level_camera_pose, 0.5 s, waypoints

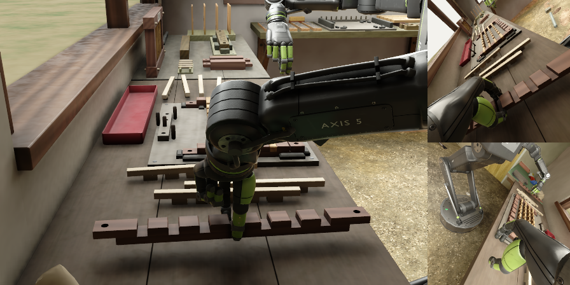R 212 295 1401, 0 100 0, 5 0 -100, 43, tips 15 18 124, 24 75 125, 7 76 125, -10 40 66, -21 39 59. L 28 349 579, 0 100 0, 12 0 -99, 25, tips 15 -27 124, 24 -67 126, 7 -68 125, -10 -40 61, -21 -39 55. Base. Camera 378, 0 36 93, 100 1 0
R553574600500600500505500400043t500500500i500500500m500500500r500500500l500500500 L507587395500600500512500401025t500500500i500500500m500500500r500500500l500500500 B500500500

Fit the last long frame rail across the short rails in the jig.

L503576416500600499536499407010t502483495i499509497m499508497r500500497l500500497
